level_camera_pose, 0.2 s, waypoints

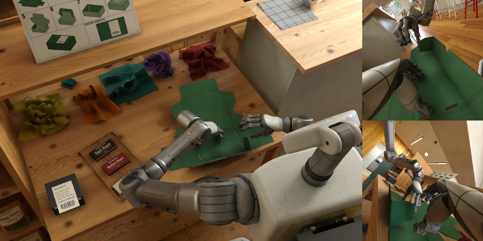R 356 1354 934, -74 67 3, -67 -74 3, 70, tips 12 8 134, 25 93 135, 6 94 135, -11 94 131. L 190 1415 912, 0 100 1, -90 1 -43, 79, tips 11 -3 134, 25 -98 135, 6 -99 135, -11 -99 131. Base. Camera 1433, 4 81 59, 100 -5 0
R589839483426567503433426503070t500500500i500500500m500500500r500500500 L548854478500600501410501457079t500500500i500500500m500500500r500500500 B500500500

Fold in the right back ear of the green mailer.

R590841495427567515434426514069 L547856478500600500410500457064t501496500m501504501
